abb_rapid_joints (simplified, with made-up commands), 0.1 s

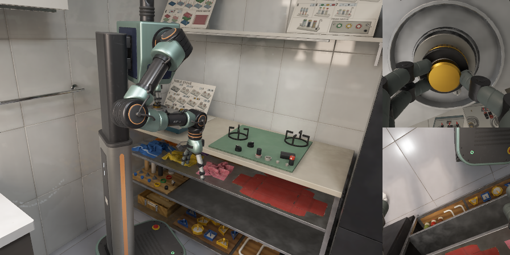R joints -52 19 135 12 -81 -77, 152 -275 868, 0 0 -100, 0 100 0, 126, tips 0 -75 146, 12 74 147, -12 74 147. L joints 12 55 54 55 -81 -125, 393 676 911, 0 0 -100, 10 100 0, 29, tips 0 23 145, 12 -23 146, -12 -24 146. Torso joints 837. Base. Camera -415 -1164 1446, 49 80 -34, 86 -51 5
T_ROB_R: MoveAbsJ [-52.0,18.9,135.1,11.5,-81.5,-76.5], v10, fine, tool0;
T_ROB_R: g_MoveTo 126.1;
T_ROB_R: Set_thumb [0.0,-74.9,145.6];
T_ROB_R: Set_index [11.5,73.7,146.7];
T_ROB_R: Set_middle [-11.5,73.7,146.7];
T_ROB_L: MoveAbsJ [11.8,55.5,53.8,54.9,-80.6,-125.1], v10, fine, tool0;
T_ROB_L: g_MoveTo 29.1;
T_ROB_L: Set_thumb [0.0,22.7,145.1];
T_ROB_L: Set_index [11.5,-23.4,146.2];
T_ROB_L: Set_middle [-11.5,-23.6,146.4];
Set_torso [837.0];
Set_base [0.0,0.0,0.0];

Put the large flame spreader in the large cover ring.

T_ROB_R: Set_index [11.5,73.6,146.8];
T_ROB_R: Set_middle [-11.5,73.6,146.8];
T_ROB_L: MoveAbsJ [11.7,55.5,53.9,54.9,-80.6,-125.1], v10, fine, tool0;
T_ROB_L: g_MoveTo 14.1;
T_ROB_L: Set_thumb [0.0,10.7,141.1];
T_ROB_L: Set_index [11.5,-12.5,143.2];
T_ROB_L: Set_middle [-11.5,-12.6,143.5];
